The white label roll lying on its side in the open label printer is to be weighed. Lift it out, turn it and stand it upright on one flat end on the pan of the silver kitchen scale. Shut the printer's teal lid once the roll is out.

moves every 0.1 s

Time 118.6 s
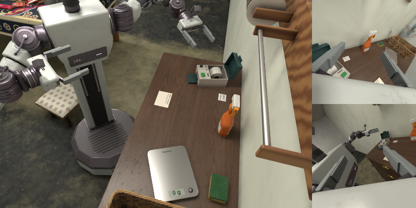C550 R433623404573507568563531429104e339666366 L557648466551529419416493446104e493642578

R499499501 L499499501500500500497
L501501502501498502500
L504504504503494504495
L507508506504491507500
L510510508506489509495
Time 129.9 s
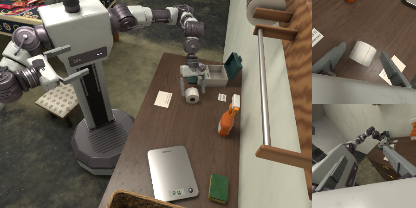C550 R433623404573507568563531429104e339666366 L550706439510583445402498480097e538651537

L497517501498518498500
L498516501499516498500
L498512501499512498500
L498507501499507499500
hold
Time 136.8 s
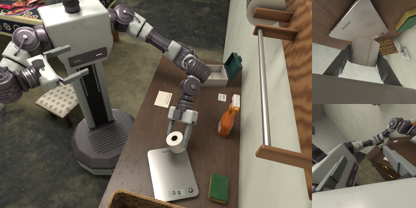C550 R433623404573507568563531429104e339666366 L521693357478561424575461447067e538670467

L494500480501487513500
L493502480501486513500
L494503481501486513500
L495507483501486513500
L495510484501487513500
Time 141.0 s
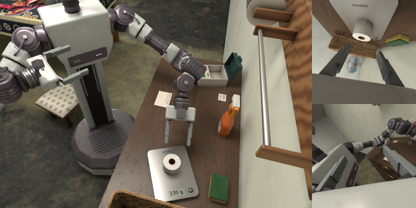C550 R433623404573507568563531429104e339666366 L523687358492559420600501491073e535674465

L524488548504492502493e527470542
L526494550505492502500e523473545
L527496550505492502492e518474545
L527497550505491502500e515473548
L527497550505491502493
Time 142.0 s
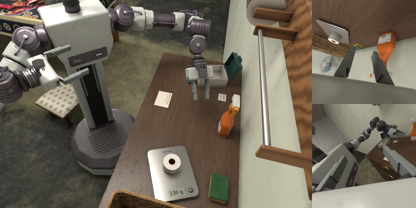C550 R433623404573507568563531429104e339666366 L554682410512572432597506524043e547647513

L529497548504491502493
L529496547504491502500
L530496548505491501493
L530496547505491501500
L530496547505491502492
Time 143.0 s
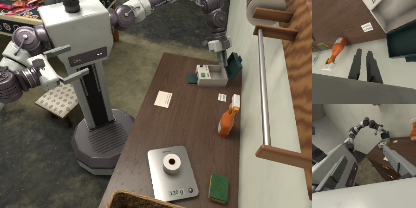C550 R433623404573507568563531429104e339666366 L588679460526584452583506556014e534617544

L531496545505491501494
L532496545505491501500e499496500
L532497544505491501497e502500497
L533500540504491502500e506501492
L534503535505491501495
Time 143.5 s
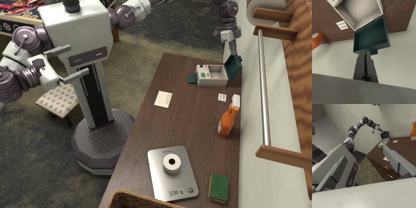C550 R433623404573507568563531429104e339666366 L606678482530588463573504569001e533614544

L533506528505491501500
L531509521504492501500
L525512512503493501500
L520513506503494500500
L513508502
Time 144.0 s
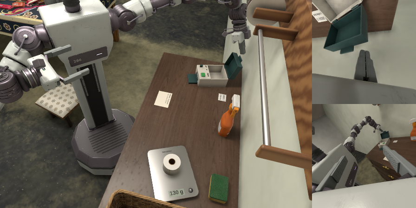C550 R434623404573507568563531429104e339666367 L620684490533591473563500577000e540616533

L505502501501499500500
hold
hold
hold
hold
hold
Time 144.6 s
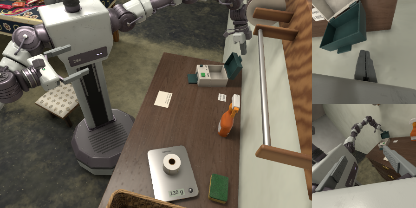C550 R434623404573507568563531429104e339666367 L621684490532591473563500577000e541615530

L497500500
hold
hold
L498507500
L496515500500500499500
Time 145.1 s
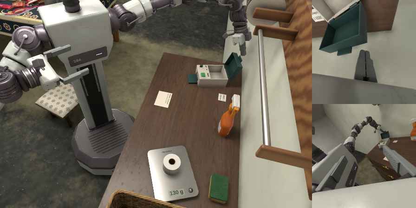C550 R433623404573507568563531429104e339666367 L621687490533591474563500577000e541616531

L491513501e497512511
L484503501e493503515
L476492500e488493519
L468488500e485486521
L466489501
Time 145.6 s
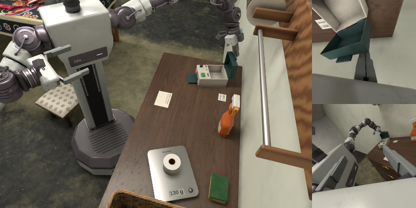C550 R433623404573507568563531429104e339666366 L610686489534590473563499577000e536616540

L466493501
L467497501
L469500501
L472502500
L475504500
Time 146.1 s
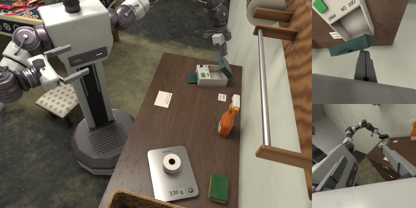C550 R434623404573507568563531429104e339666366 L595686489534590474563499578000e528609549

L477507499
L479509500
L480511500
L482513501
L484515500
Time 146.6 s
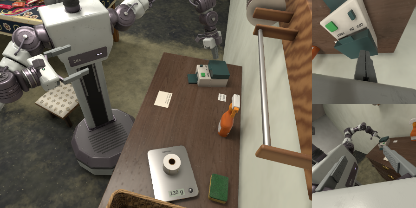C550 R433623404573507568563531429104e339666366 L585693489533591474563499578000e524608553

L487516500
L491515500
L494512500
L497510500
L497508500
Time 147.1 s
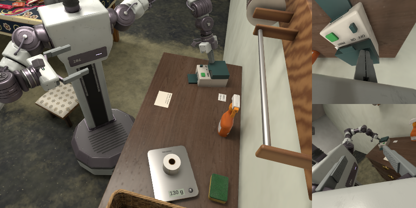C550 R433623404573507568563531429104e339666366 L582699489534590473563499578000e524610554

L497508501
hold
hold
hold
L495496502
L493484504500501502514
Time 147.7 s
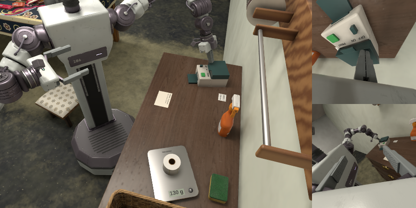C550 R434624404573507568563531429104e339666366 L581697490533591473563500577000e523609554

L494467504
L493458506500500500539
L492455506
L492457506500500500540
L493459505500500500534
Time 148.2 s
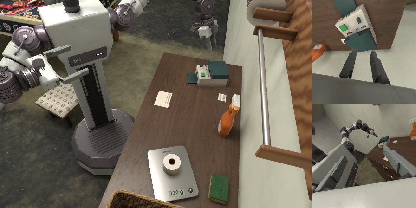C550 R433623404573507568563531429104e339666366 L577676493533590473564500577039e515600557

L493462505
L495469504
L496478503
L497489502
hold
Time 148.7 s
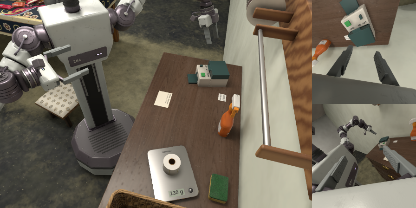C550 R433623404573507568563531429104e339666366 L575664494533591473563500577060e510594558

hold
hold
L499499500
hold
hold
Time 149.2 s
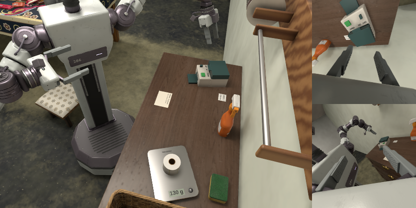C550 R433623404573507568563531429104e339666366 L576664494533591473564500577060e510594558

hold
hold
hold
hold
hold
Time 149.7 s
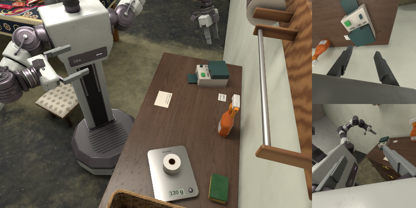C550 R433623404573507568563531429104e339666366 L576664494533591473563500577060e510594558

done
